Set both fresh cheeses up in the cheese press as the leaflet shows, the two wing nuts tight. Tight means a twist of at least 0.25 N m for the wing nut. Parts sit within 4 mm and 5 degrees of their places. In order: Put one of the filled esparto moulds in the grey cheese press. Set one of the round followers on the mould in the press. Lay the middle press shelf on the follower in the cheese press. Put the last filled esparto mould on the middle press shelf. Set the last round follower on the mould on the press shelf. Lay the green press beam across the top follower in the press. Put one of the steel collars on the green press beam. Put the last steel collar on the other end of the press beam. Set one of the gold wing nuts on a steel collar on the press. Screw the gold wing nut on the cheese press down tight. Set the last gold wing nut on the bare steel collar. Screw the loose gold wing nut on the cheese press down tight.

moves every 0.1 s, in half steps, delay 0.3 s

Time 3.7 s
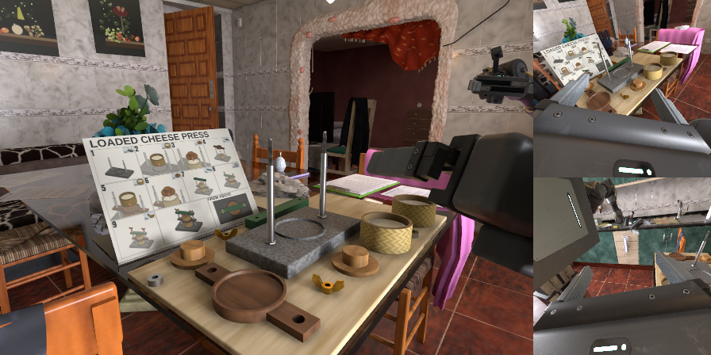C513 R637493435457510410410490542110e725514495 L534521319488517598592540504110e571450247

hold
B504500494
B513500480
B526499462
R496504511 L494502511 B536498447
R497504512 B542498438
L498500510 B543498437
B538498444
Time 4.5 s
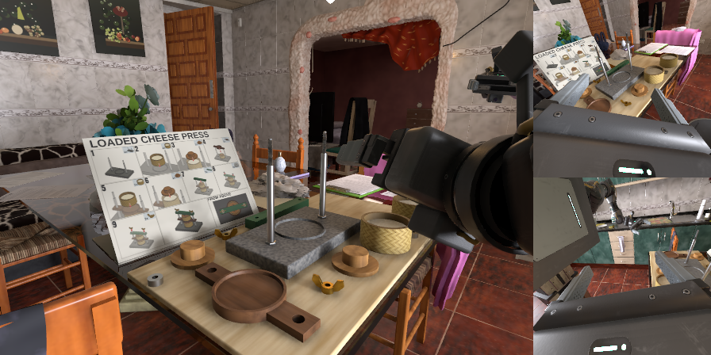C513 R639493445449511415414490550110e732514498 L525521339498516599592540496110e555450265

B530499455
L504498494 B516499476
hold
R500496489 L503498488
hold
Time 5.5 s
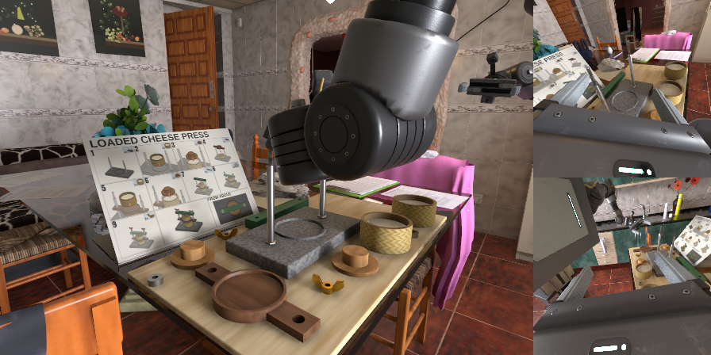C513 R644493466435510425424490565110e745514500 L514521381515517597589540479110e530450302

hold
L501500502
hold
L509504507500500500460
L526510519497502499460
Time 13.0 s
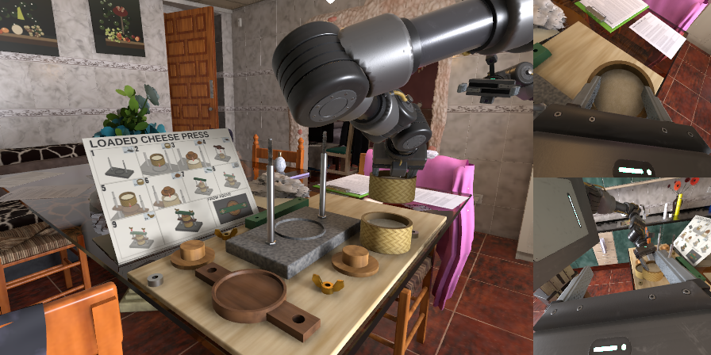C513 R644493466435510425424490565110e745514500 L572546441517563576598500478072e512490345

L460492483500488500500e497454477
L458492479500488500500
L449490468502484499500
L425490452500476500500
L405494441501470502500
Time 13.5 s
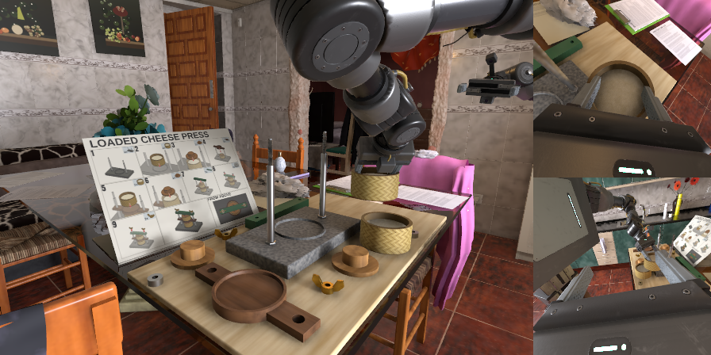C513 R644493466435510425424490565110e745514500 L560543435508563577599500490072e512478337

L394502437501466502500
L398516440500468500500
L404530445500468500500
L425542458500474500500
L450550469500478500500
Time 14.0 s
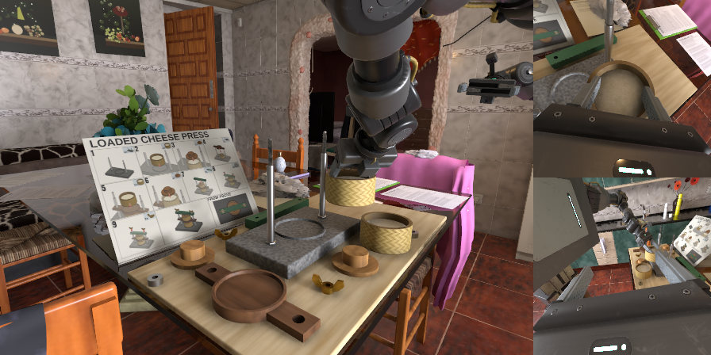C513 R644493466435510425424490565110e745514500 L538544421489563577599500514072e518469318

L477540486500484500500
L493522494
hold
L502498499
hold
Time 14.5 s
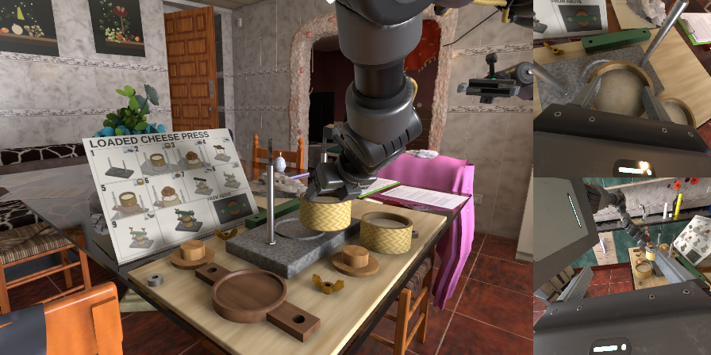C513 R644493466435510425424490565110e745514500 L527553414477563574595500531072e518470318

hold
hold
hold
hold
hold
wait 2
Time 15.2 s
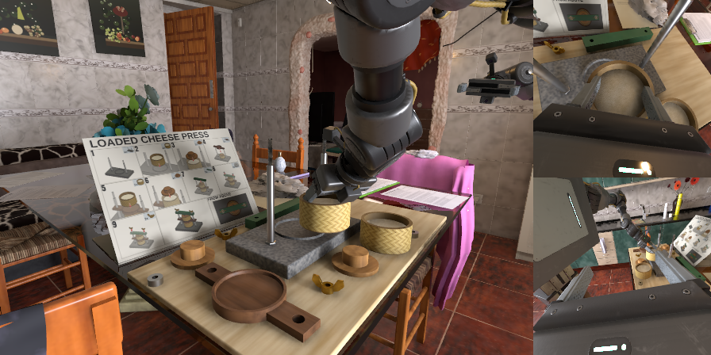C513 R644493466435510425424490565110e745514500 L527554414476563574595500531072e518470318

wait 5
L491500508
L479502518
L467504530501500502500
L463504531
L463504531
L468504527
L473502523
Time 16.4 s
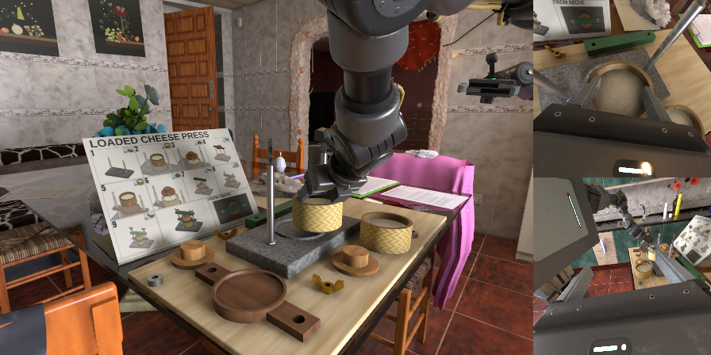C513 R644493466435510425424490565110e745514500 L521555419476563574595500531073e517472321

L480500520
L484500513
L491500508
L495502504
L498504501
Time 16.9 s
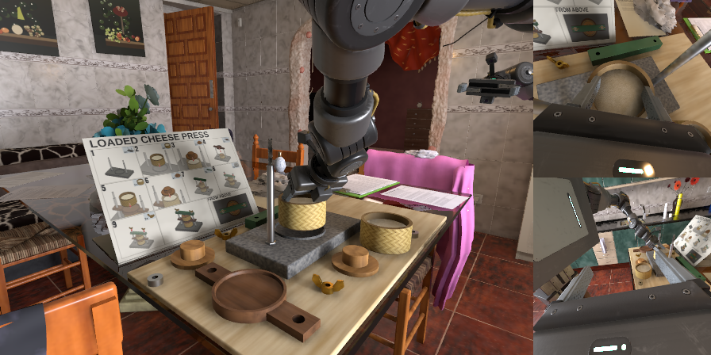C513 R644493466435510425424490565110e745514500 L514556425476563574595500531072e515473324

L502510499
L502514499
L502514499
L500512500
L501512497
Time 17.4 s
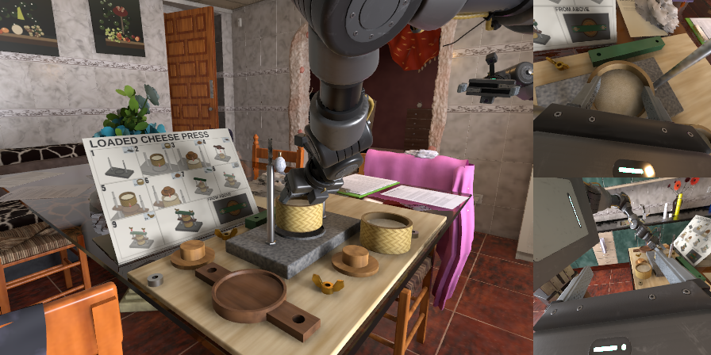C513 R644493466435510425424490565110e745514500 L514559425476563574595500531072e515475326

L502508499
L502504499
L502502499
hold
hold
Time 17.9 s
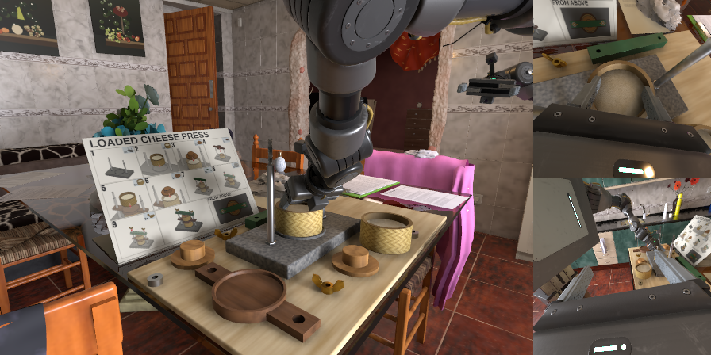C513 R644493466435510425424490565110e745514500 L514561425476563574595501531072e514476328

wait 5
L501500497502500499490
L501500497502500499490
L502502499502500499490
L500500500502500499495
hold
hold
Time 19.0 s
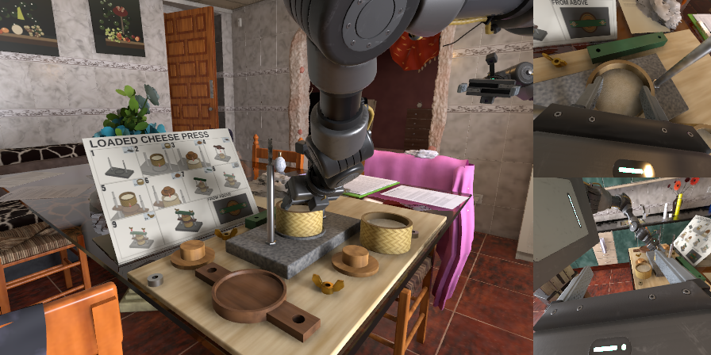C513 R644493466435510425424490565110e745514500 L514562425476563574595501531062e514476327

L499496498
L504486485
L510470467500500500520
L516454445500498500500
L520442430500496500500
L522436421502494499500
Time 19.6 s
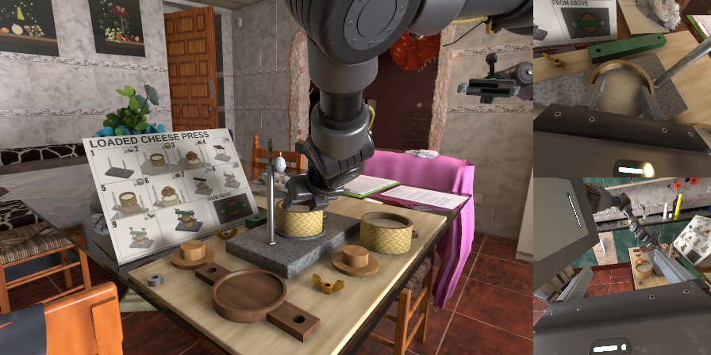C513 R644493466435510425424490565110e745514500 L514560423476563574595500530060e516474324

L522434414503494501500
L519438409503494501500e560432411
L507448410e564430420
L467476429502496499500e547450447
L427506453502494499500e520478480
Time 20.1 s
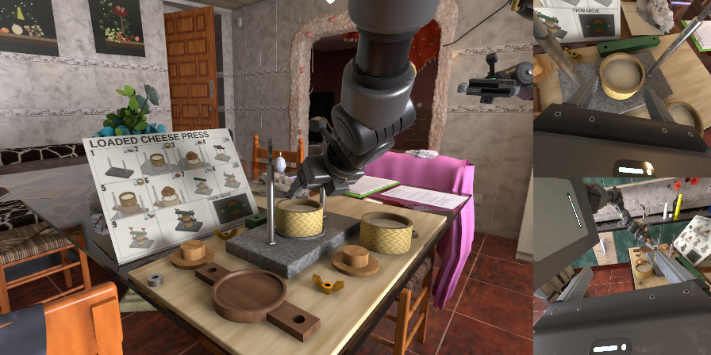C513 R644493466435510425424490565110e745514500 L520545405473562574594501534080e526459305

L397524479502494499500
L388530494500494500500
L384530500501494502500
L390528502501494502500
L390528502501494502500
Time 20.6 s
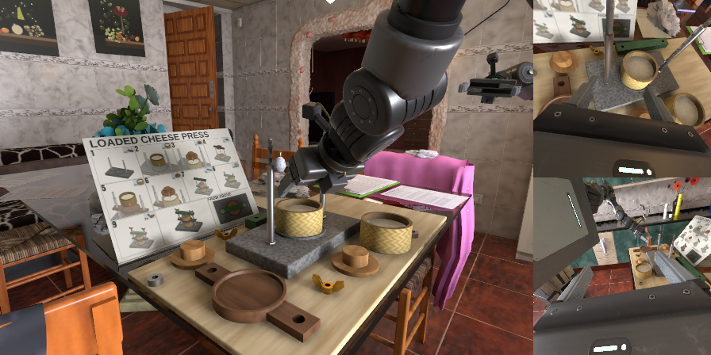C513 R644493466434510425424490565110e745514500 L506543392470561573592500538080e531454300

L389530506501494502500
L388536509503494501500
L394540513503494501500
L404546515500492500500
L419550520
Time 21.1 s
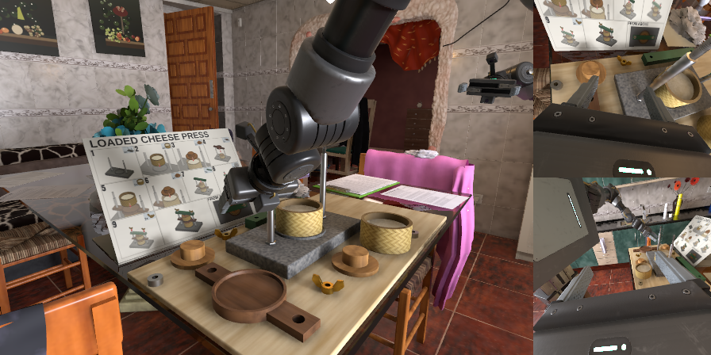C513 R644493466434510425424490565110e745514500 L478551392466560572591500543080e523462309

L442552521501494502500
L464546522
L484530513
hold
hold
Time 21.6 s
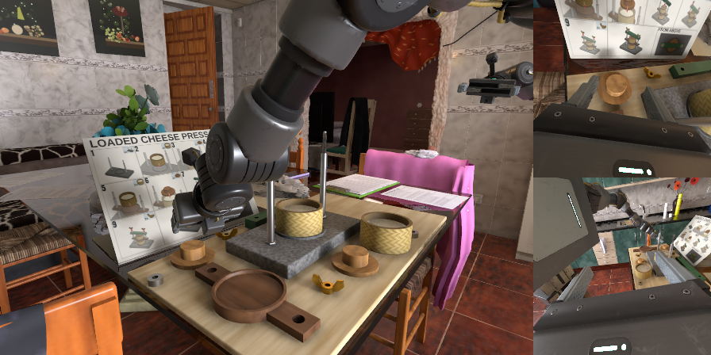C513 R644493466434510425424490565110e745514500 L458563396463559572589500546080e516474323

L502498499
hold
L498508505
L496522515500498500500
L492536521
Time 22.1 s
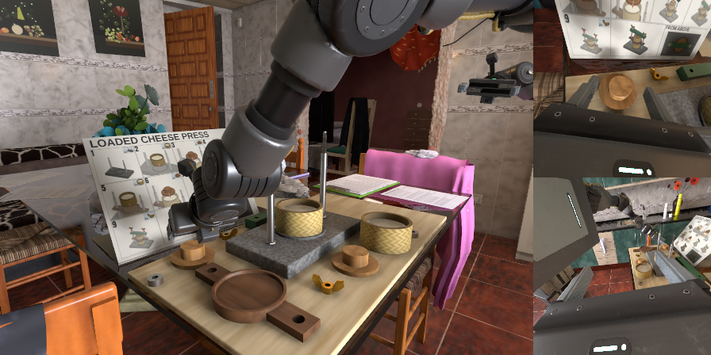C513 R644493466435510425424490565110e745514500 L457565397462559571588500547080e516475324

L490540522
L490538522
L493532518
L493528514
L495520509
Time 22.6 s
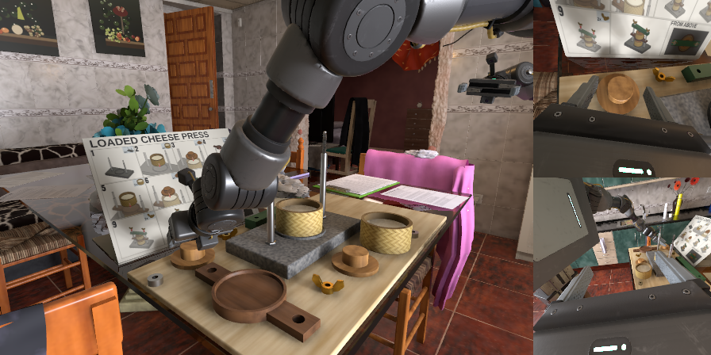C513 R644493466434510425424490565110e745514500 L455572401462559571588500548080e514481331

L497512508
L499506503
hold
hold
L500498500500500500460
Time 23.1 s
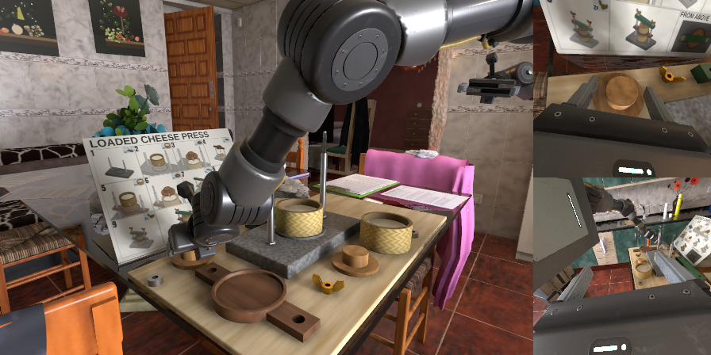C513 R644493466435510425424490565110e745514500 L453577404461559571588500548080e514486335

L500498500500500500460
L500500500500500500460
L500500500500500500460
L500500500500500500460
L500500500500500500490
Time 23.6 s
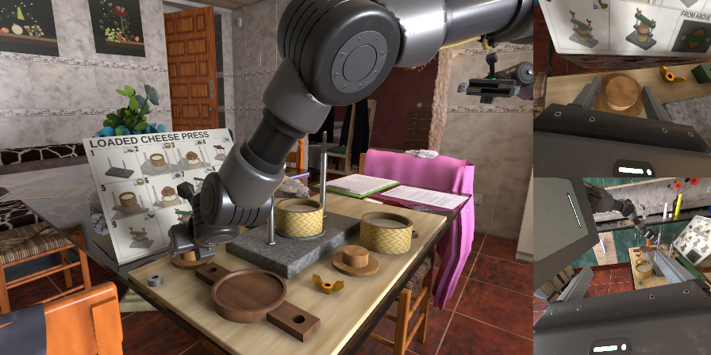C513 R644493466435510425424490565110e745514500 L453577404461559571588500548056e514486335

L500500500500500500490
L500500500500500500490
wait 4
L500490500
L500480500
L500466500
L503456501
L502444499
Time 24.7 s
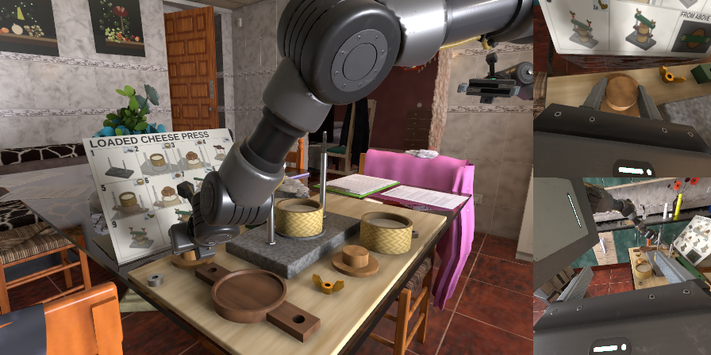C513 R644493466435510425424490565110e745514500 L453576404461559571588500548051e514485334

L504436500500502500500
L508428499
L513418501500504500500
L520406500500504500500
L526398500500504500500
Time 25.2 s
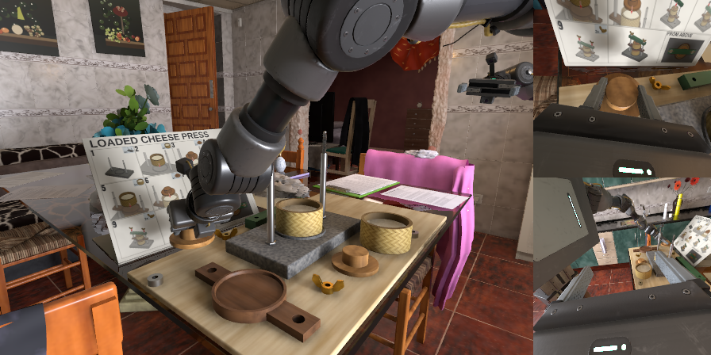C513 R644493466435510425424490565110e745514500 L454562404462559571588500547051e515475326

L535394500500504500500e529458435
L541392500500504500500e532466438
L548392501501504497500e537472438
L555392500501506497500
L561398500
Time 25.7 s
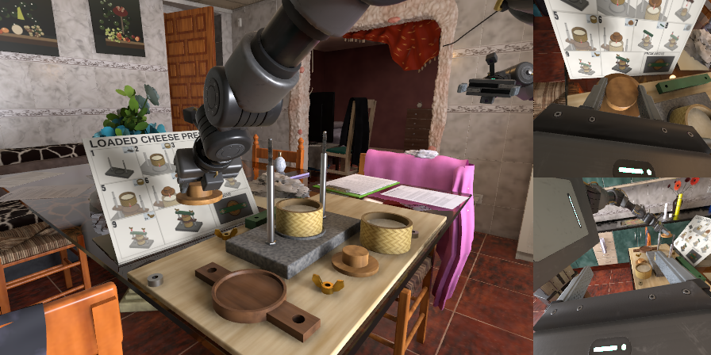C513 R644493466435510425424490565110e745514500 L461538404463559572589501545051e522464312

L566398502500504500500
L569400503500504500500
L571406502500506500500
L579412501
L589424499500504500500e529490470
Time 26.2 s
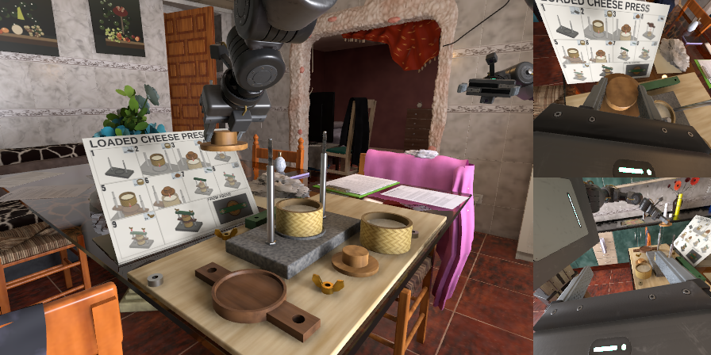C513 R644493466435510425424490565110e745514500 L476512404466559573591500542051e531458300

L600456500502504499500
L607492500501504497500
L603536501499506498500
L592566502
L579588501500504500500
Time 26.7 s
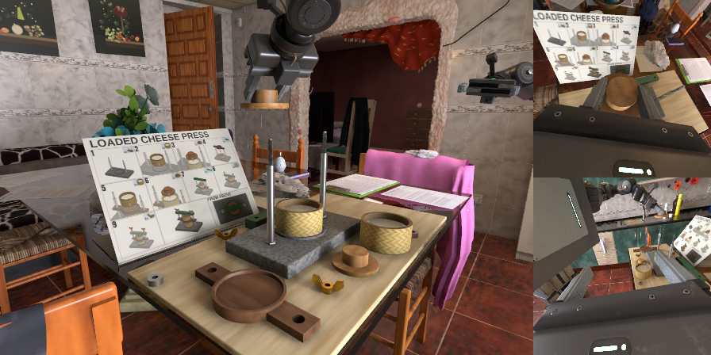C513 R644493466435510425424490565110e745514500 L499498404468559574592500539051e538455293

L567588499502504499500
L548568499
L530540498
L517524499499502498500e498514501
L515520500
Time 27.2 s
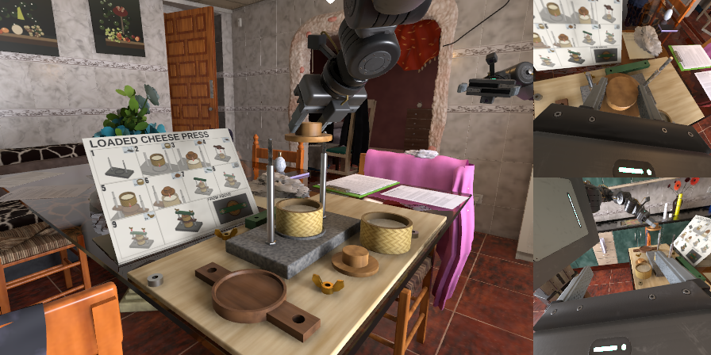C513 R644493466435510425424490565110e745514500 L517516405471559576593500536051e539458291

L513520501500502500500e494498507
L513520501e482458523
L513522499e473438538
L513522499e479466527
L511524500500502500500e491510510
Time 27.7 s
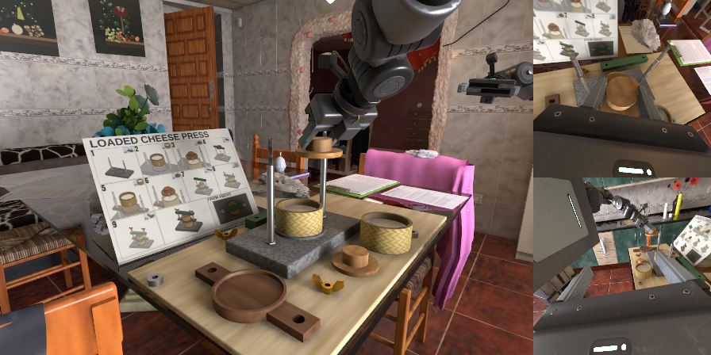C513 R644493466435510425424490565110e745514500 L521522405472559576594500535051e537457293

L518530501e501550493
L527548501e502576488
Re498500501 L536558502500502500500e508594488
L537564510e501588497
L535568520500504500500e472558536
